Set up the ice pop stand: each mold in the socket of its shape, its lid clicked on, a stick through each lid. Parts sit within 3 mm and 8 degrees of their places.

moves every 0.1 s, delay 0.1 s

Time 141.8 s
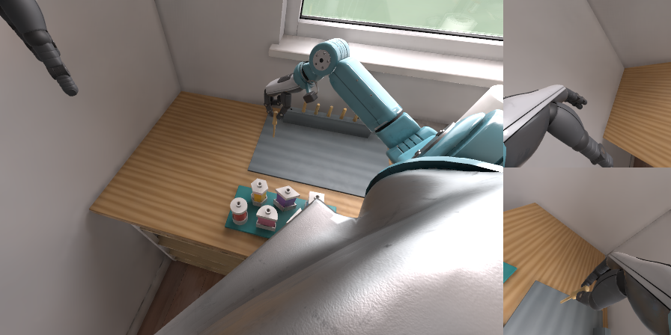C554 R519610378500600500411500547000t516537624i516558625m506545562e584583317 L434540323500600500564500423096t515512623i521394624m504394625e405518252 E460554

R480498454499469501500
R479498454499469501500
R479498454499470501500
R479498455499470501500
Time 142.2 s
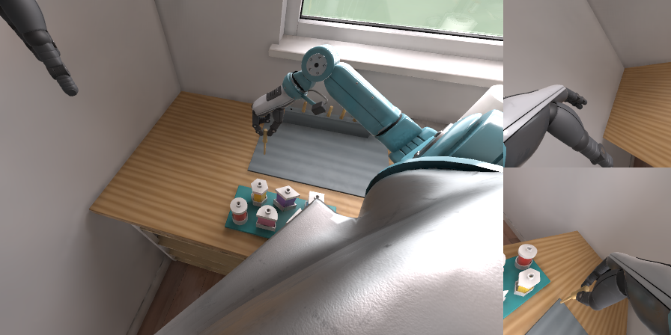C554 R510609358500600500400500503000t516537624i516558625m506545562e585583316 L434540323500600500564500423096t515512623i521394624m504394625e405518252 E460554

R479499455499469501500
R479499454499469501500
R479498454499470501500e479508507
R479499455499470501500
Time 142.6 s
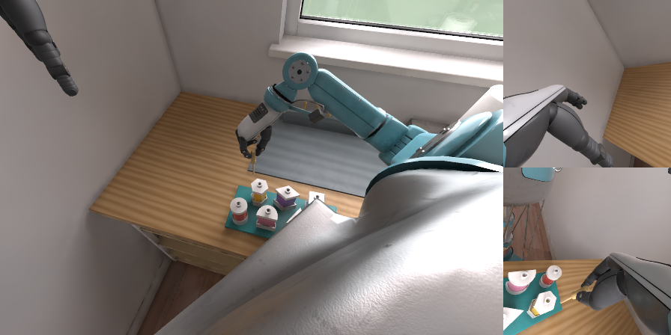C554 R502608341499600500407499464000t516537624i516558625m506545562e581584319 L434540323500600500564500423096t515512623i521394624m504394625e405518252 E460554

R480501456500471501500
R483505463500476500500
R488508473499482500500
R494506486499490500500
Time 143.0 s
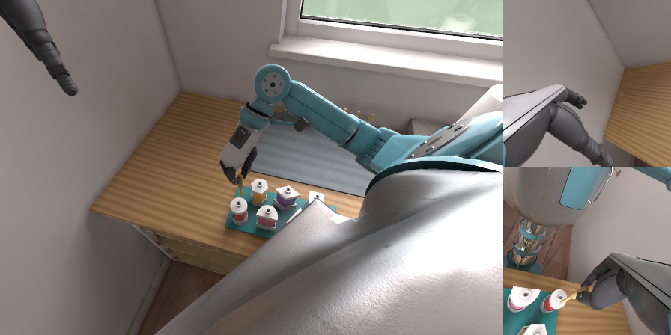C554 R493609322499600499431499428000t516537624i516558625m506545562e571587321 L434540323500600500564500423096t515512623i521394624m504394625e406518252 E460554

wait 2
R500500500
hold
R499501502499500501500
R498503503498500502500
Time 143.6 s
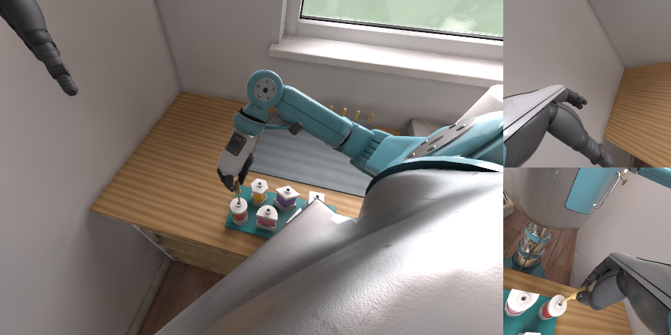C554 R492610320499600499435498424000t516537624i516558625m506545562e568588322 L434540323500600500564500423096t515512623i521394624m504394625e406518252 E460554

R499511502
R499521501
R500529500
R500532499
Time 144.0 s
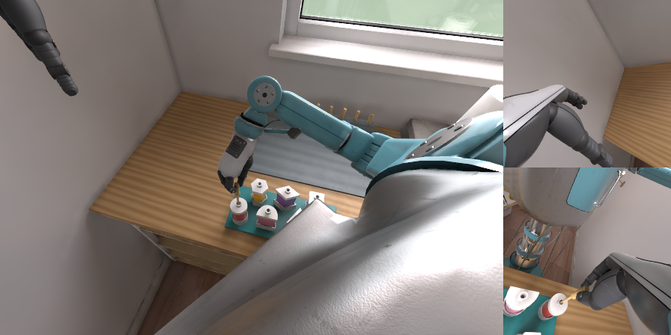C554 R492615320497600497435496424000t516537624i516558625m506545562e569590320 L434540323500600500564500423096t515512623i521394624m504394625e405518252 E460554

R500528500
R500521500
R500512500
hold
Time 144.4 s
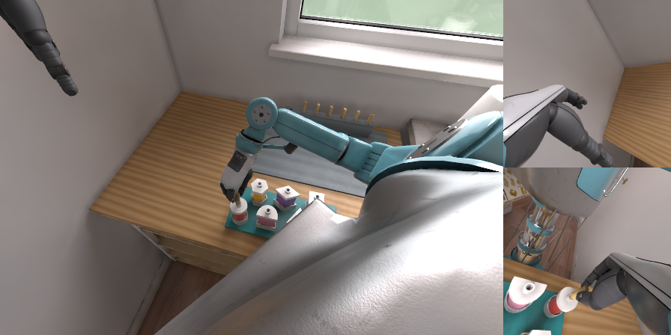C554 R492627320497600497435496424000t516537624i516558625m506545562e570592316 L434540323500600500564500423096t515512623i521394624m504394625e405518252 E460554

hold
Rt501507498i501493498
Rt500502499i500498499
Rt500499500i500501500
Rt500499500i500501500
Rt500498500i500502500
Rt500498500i500502500
Rt500497500i500503500
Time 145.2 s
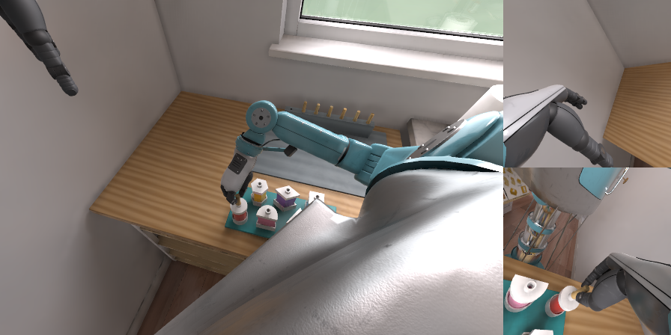C554 R492628320497600497435496424003t515535624i516560625m506545562e570592316 L434540323500600500564500423096t515512623i521394624m504394625e406518252 E460554

Rt500497500m500500502
R500497500t500496500i499502500m500499505
R501484502500503500500t500496500i499502500m500497506
R503471506500507500500m500499507e504495504
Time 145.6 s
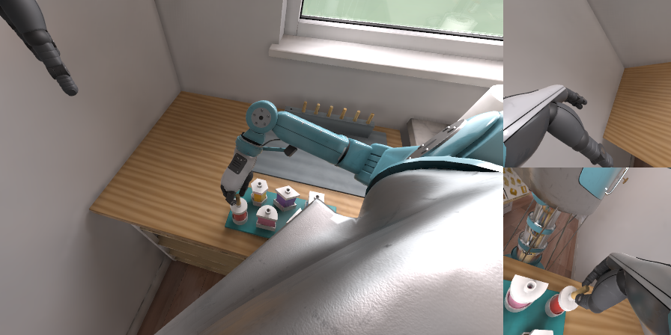C554 R492627320497600497435496424007t515531624i516563625m506545564e570592316 L434540323500600500564500423096t515512623i521394624m504394625e405518252 E460554

R509466516500513500500m500500503
R516469526500518500500m500500503
R522481536499523499500m500500502
R524494542499526499500m500499503
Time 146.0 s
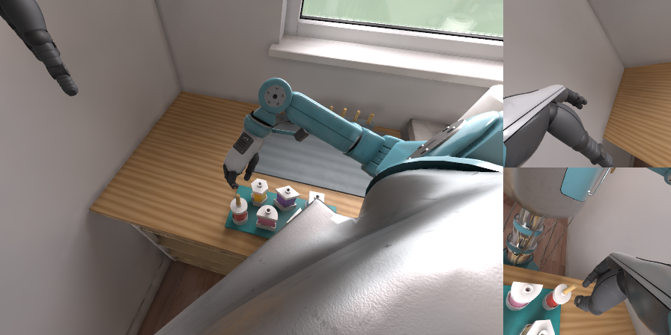C554 R496614327497600498423496437010t515529624i515565625m506543570e575588318 L434540323500600500564500423096t515512623i521394624m504394625e406518252 E460554

R525503545500527500500m500500502
R526506545500527500500m500500502e519496489
R526506545500527500500e514498490
R526506545500527499500m500501501e510498492
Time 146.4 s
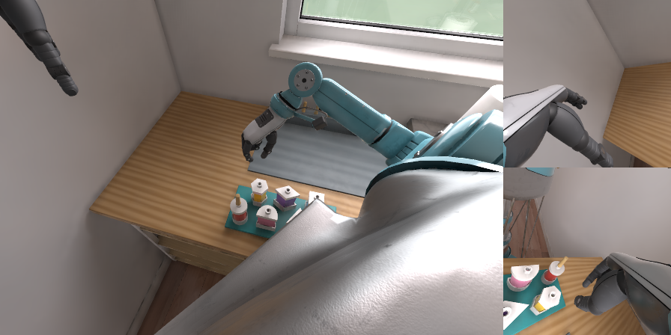C554 R505614343497600498406496466010t515529624i515565625m507542572e584584315 L434540323500600500564500423096t515512623i521394624m504394625e405518252 E460554

R526506545500526499500m500501501
R525507545500526499500
R525507544501527499500
R525506544501527499500
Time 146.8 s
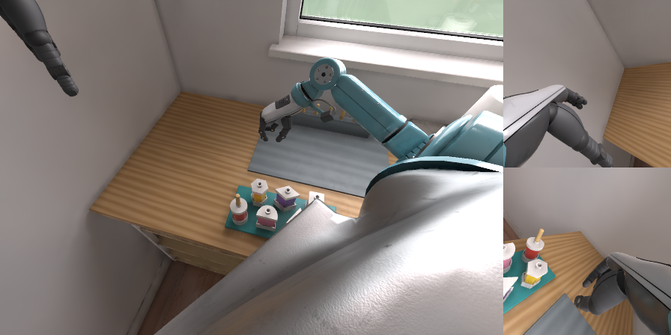C554 R516616362496600498400496505010t515529624i515565625m507543574e588584313 L434540323500600500564500423096t515512623i521394624m504394625e405518252 E460554

R526506545500527499500
R525506545500527499500
R525506545501527499500
R525507545501527499500
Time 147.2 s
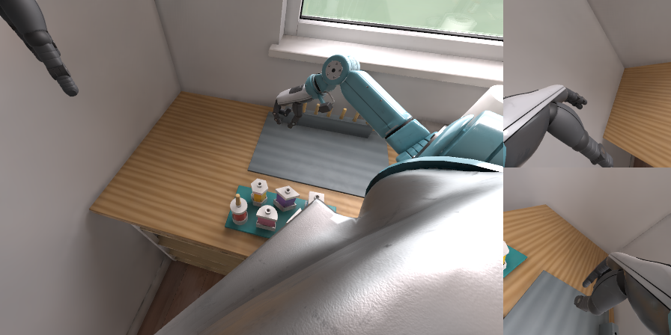C554 R529619383497600499413498548010t515529624i515565625m507543574e587583314 L434540323500600500564500423096t515512623i521394624m504394625e405518252 E460554

R525507545500527499500
R524506545500527499500
R524506545501527498500
R524507545501527498500
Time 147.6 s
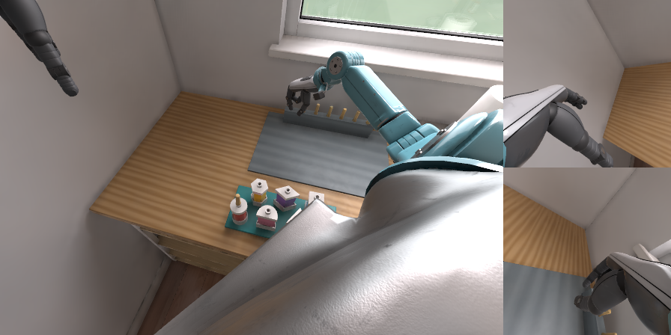C554 R540622403497600499438499579010t515529624i515565625m507543574e583582319 L434540323500600500564500423096t515512623i521394624m504394625e405518252 E460554

R524507544500527498500
R523508542500526499500
R518511535501521499500
R512514524501514498500
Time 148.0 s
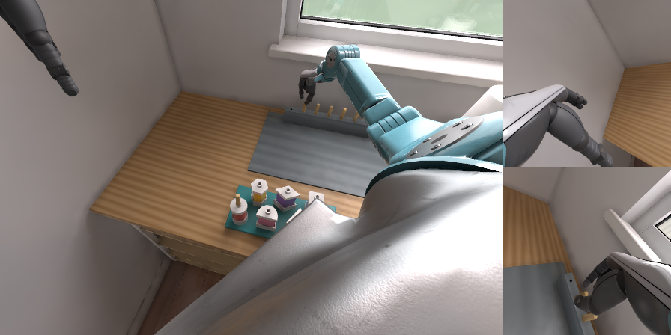C554 R551625421498600499473501596010t515529624i515565625m507543574e573578328 L434540323500600500564500423096t515512623i521394624m504394625e405518252 E460554

R505510513501507498500
hold
hold
hold
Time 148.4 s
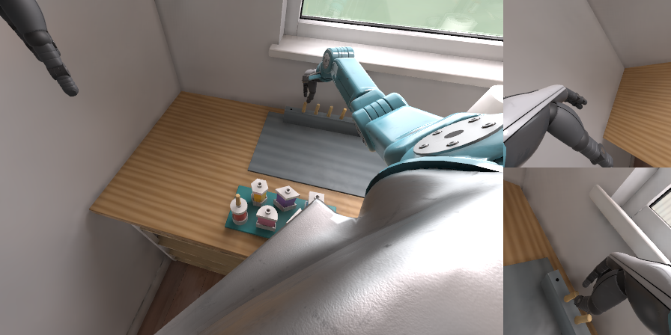C554 R555629428500600499487500599010t515529624i515565625m507543574e567575333 L434540323500600500564500423096t515512623i521394624m504394625e405518252 E460554

R500500500
hold
R500505500
R500514500
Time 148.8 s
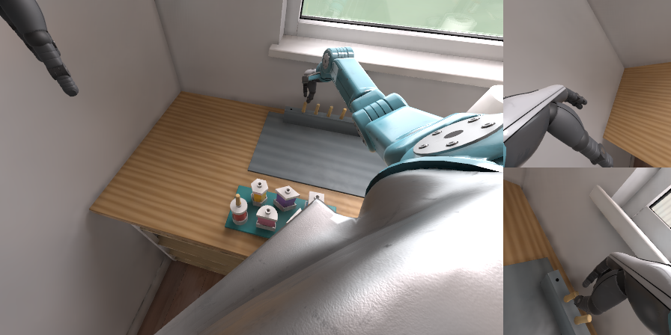C554 R555629428500600500486500599010t515529624i515565625m507543574e567576333 L434540323500600500564500423096t515512623i521394624m504394625e405518252 E460554

R499519499t500504500i500496500
R499519500
R500514500i500496500
Rt500503500i501496500
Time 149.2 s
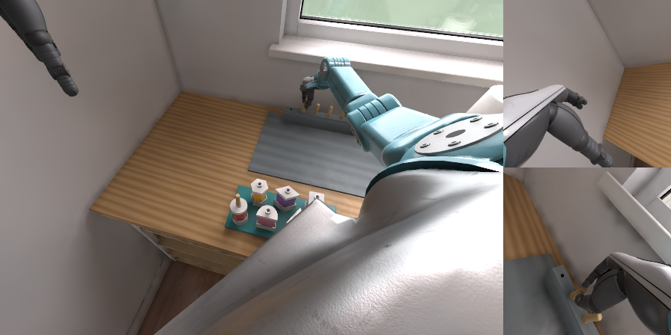C554 R555637428500600500486500599006t515532624i515562625m507543574e564576333 L434540323500600500564500423096t515512623i521394624m504394625e405518252 E460554

Rt500503500i501496500
R500500500t500503500
Rt500499500i499500500
R500492500t500503499i500496499
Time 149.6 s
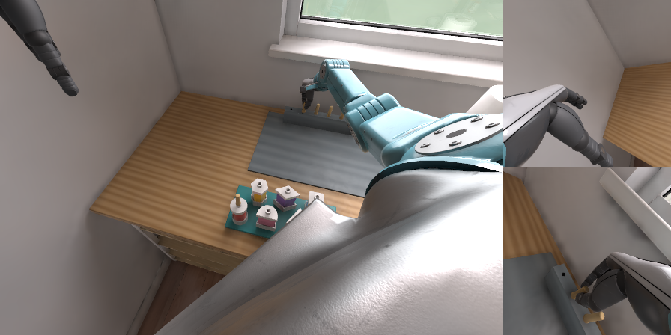C554 R555637428500600500486500599002t515534624i516559625m507543574e563576333 L434540323500600500564500423096t515512623i521394624m504394625e405518252 E460554

R500476500t501507498i501492497m500500497
R501460500t501509497i502490496
R500450500m500500497
R497454492500495500500t500509497i501492497m500500497
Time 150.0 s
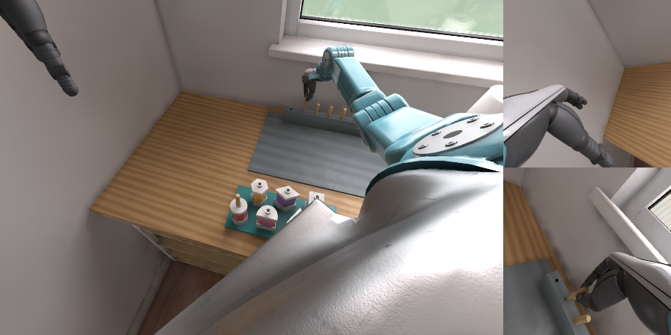C554 R555625428500600500486500599000t516535624i516557624m507544571e567576332 L434540323500600500564500423096t515512623i521394624m504394625e405518252 E460554

R492468479500485500500i501492498m500500497
R488482466499477500500t501509498m500500497
R486491459499472501500m500500497
R485495457499470501500
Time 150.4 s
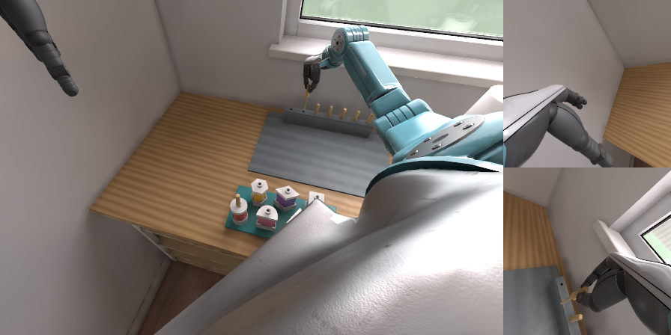C554 R551613417501600501463500593000t515535624i516557625m507544568e577576328 L434540323500600500564500423096t515512623i521394624m504394625e405518252 E460554

R484497457499470500500m500500497
R484498457499470500500
R484499456499469501500m500500497e512506486
R485499456499469501500e509506488
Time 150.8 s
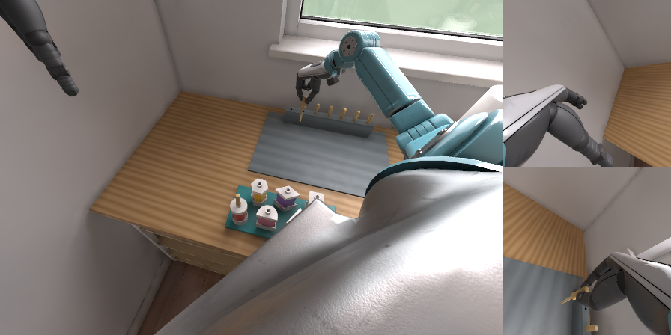C554 R545611401501600501431500572000t515535624i516557625m507544565e586578320 L434540323500600500564500423096t515512623i521394624m504394625e405518252 E460554

R484499457499470501500
R484498457498470501500m500501499
R484498457498469501500
R485499457499469500500
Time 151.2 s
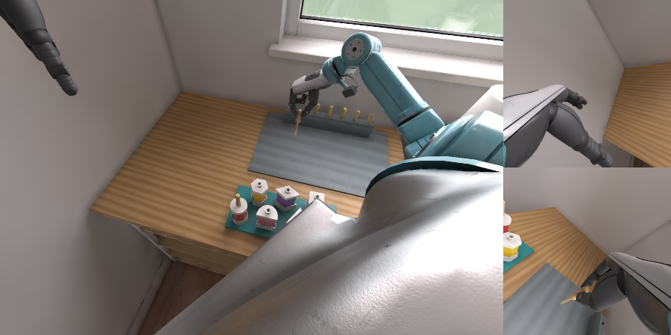C554 R538610383500600500407500536000t515535624i516557625m507544564e590579315 L434539323500600500564500423096t515512623i521394624m504394625e405518252 E460554

R485499457499470500500
R484498456499470501500
R484498457499470501500
R484499457499470501500
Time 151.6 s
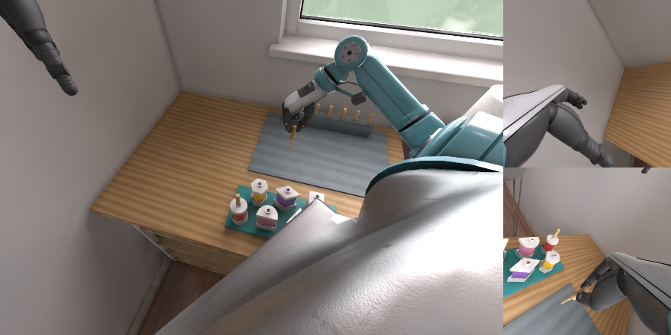C554 R530609362500600500401500486001t515535624i516557625m507545563e592580313 L434539323500600500564500423096t515512623i521394624m504394625e406518252 E460554

R484499457499470501500
R484498457499470501500
R484498457499469501500
R484498457499469501500e496492512
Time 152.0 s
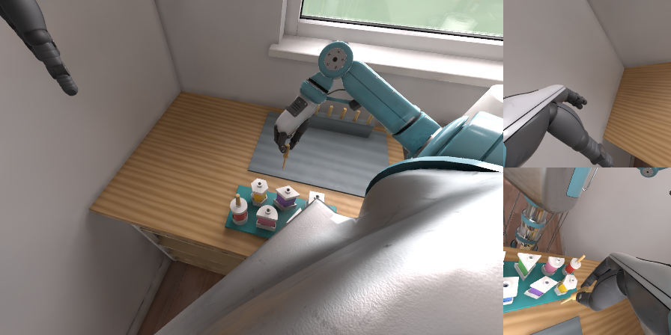C554 R524608344500600500416500445001t515535624i516557625m507545563e591580313 L434539323500600500564500423096t515512623i521394624m504394625e406518252 E460554

R484499457499470500500e493492513
R484499457499471501500e489493515
R483500458499471501500e485496516
R486503463499474501500e484497516
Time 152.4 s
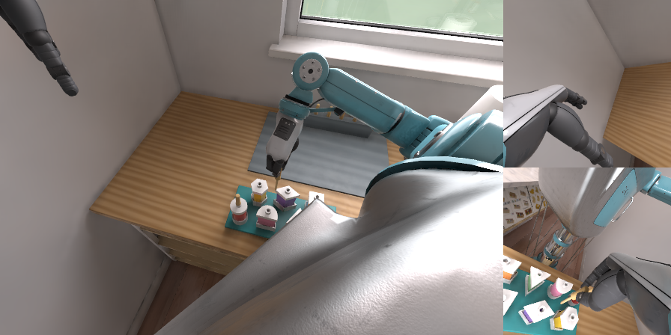C554 R517608325500600499448499415001t515535624i516557625m507545563e588577319 L434540323500600500564500423096t515512623i521394624m504394625e405518252 E460554

R489507470499479501500e485502510
R493508481499487501500e488506504
R496504492499494501500e494504501
R499501498
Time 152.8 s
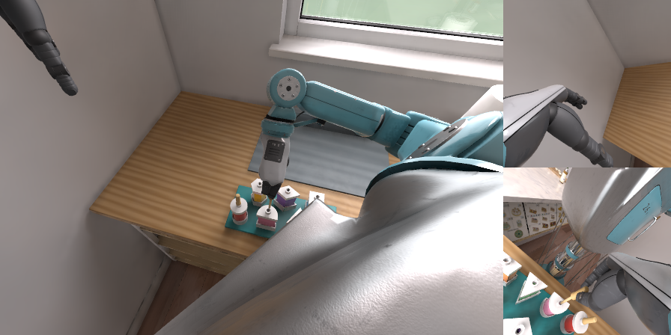C554 R513610315500600499472499404001t515535624i516557625m507545563e582578323 L434539323500600500564500423096t515512623i521394624m504394625e406518252 E460554

hold
hold
R498510500499500499500
R497521501
R498530501
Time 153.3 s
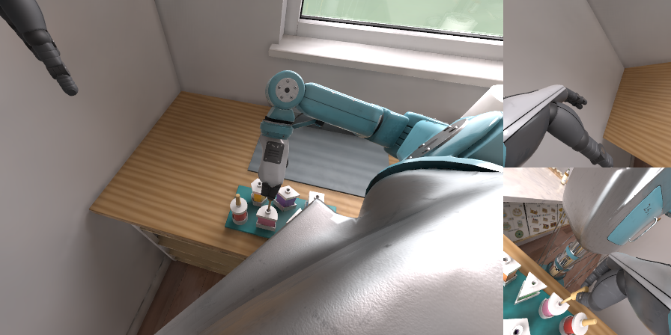C554 R512612314500600498473498404001t515535624i516557625m507545563e582578323 L434539323500600500564500423096t515512623i521394624m504394625e405518252 E460554

R500533500
R500529499
R500522500
R500512500500500500500
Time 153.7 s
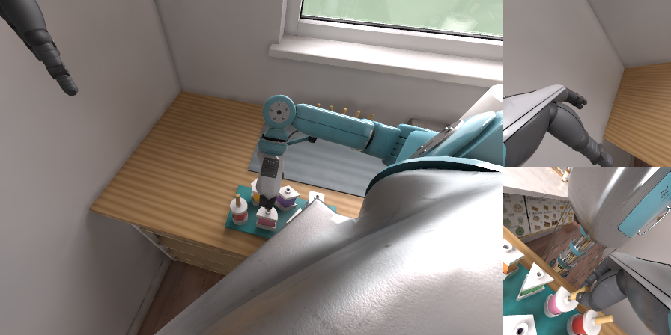C554 R512623314500600497473497404001t515535624i516557625m507545563e581582320 L434540323500600500564500423096t515512623i521394624m504394625e405518252 E460554

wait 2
Rt501506498i501494498
Rt500502499i500498499
Rt500499500i500501500
Rt500499500i500501500
Rt500498500i500502500
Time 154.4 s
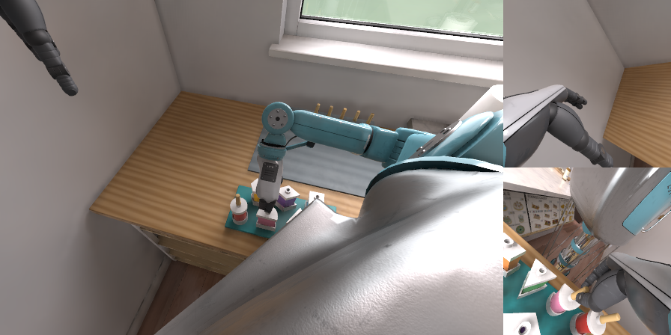C554 R512627314500600497473497404003t515534624i516559625m507545563e581583319 L434540323500600500564500423096t515512623i521394624m504394625e406518252 E460554

Rt500498500i499502500
Rt500497500i499503500
Ri499504500m500500502
Ri500503500m500498504
Rm499499507
R500497501500501500500t500498500i500502500m499499504
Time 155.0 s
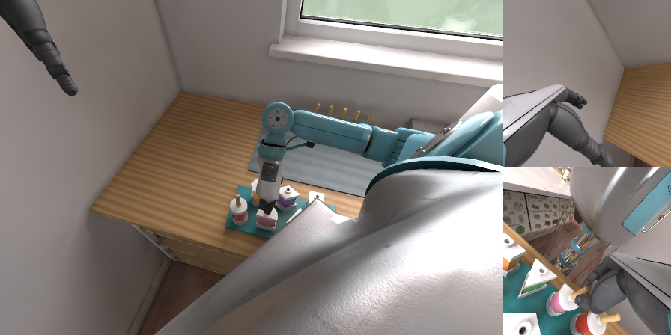C554 R512628314500600497473497404008t515531624i515563625m507544565e581583319 L434540323500600500564500423096t515512623i521394624m504394625e406518252 E460554

R501484502500504500500i500502500
R503471506500509500500m500500502
R509466517500516500500
R514470528499522500500t501500500i500499500m500500505
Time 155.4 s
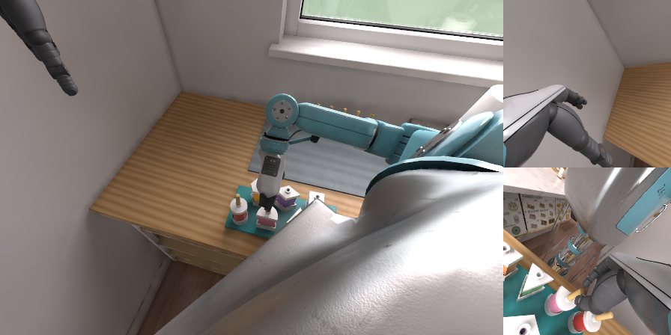C554 R512621315500600497467497406010t515529624i516565625m506543569e583580320 L434540323500600500564500423096t515512623i521394624m504394625e406518252 E460554

R518482536499526500500i499500500m500500502e527475495
R520494541500528499500m500500502e525480491
R520502542500529499500m500501502e522484489
R520505542500529500500t499500500e517491487
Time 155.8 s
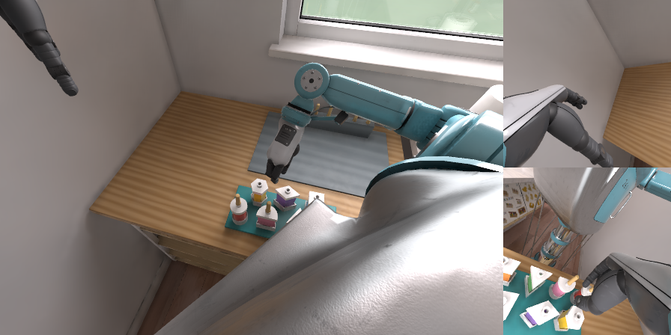C554 R520613330499600497435497424010t516529624i515565625m506543573e594570319 L434540323500600500564500423096t515512623i521394624m504394625e405518252 E460554

R520506541500529500500
R521506541500529499500
R521506541501528499500
R520506541501528499500
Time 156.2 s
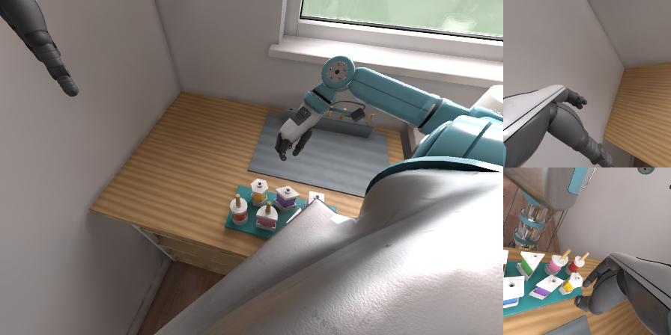C554 R527615345498600496412497453010t515529624i515565625m506544574e600568313 L434540323500600500564500423096t515512623i521394624m504394625e405518252 E460554

R520506541500529499500
R520506542500529499500
R520506541501529499500
R519506541501529499500
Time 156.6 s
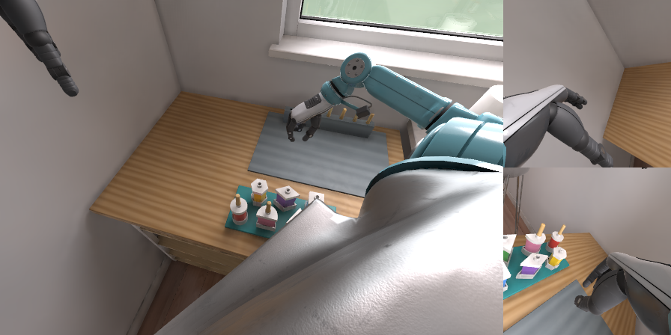C554 R536617363498600497400498494010t515529624i515565625m506544574e601569311 L434540323500600500564500423096t515512623i521394624m504394625e405518252 E460554

R520506541501529499500
R520506542501529499500
R519506542501529499500
R519506541501529499500
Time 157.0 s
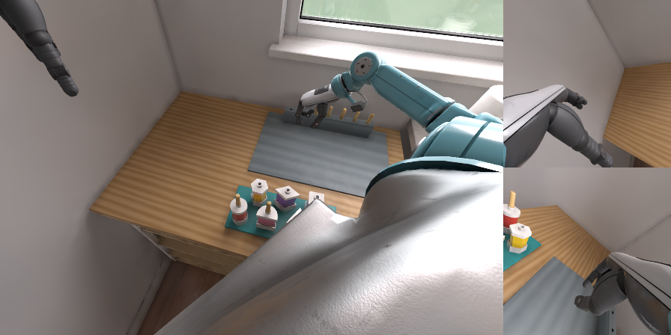C554 R546620383498600498409499542010t515529624i515565625m506544574e600570312 L434540323500600500564500423096t515512623i521394624m504394625e405518252 E460554

R519505541501529499500
R519505542501529499500
R519505542501529499500
R519506542501529499500
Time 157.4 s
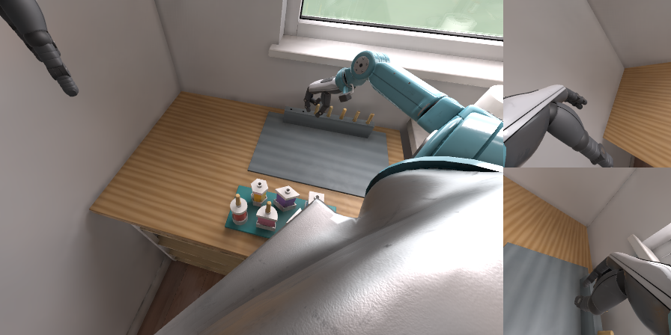C554 R555622400498600499435500576010t515529624i515565625m506544574e596570317 L434540323500600500564500423096t515512623i521394624m504394625e405518252 E460554

R519507541501529499500
R518508539501527499500
R514511533501522498500
R509514524500517498500
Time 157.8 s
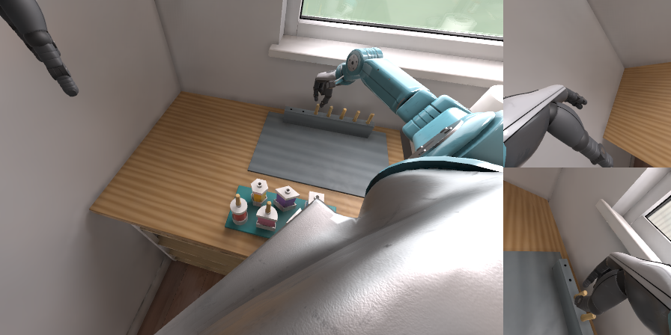C554 R564625418498600500471500596010t515529624i515565625m506544574e587571325 L434540323500600500564500423096t515512623i521394624m504394625e405518252 E460554

R504510513500509499500
R500503505501503499500
hold
hold
